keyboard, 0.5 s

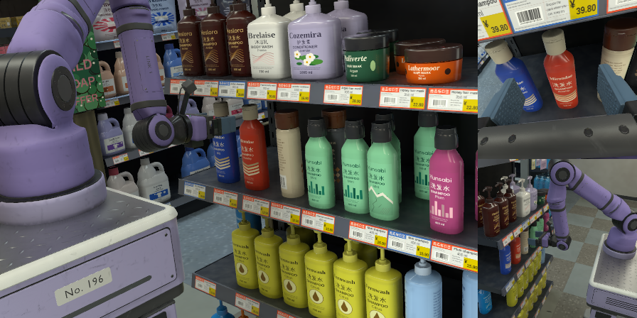R -84 273 1344, 71 8 70, 70 1 -72, 94. Camera 1251, -3 27 96, 99 10 0

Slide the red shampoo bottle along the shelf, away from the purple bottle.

> a1 s2
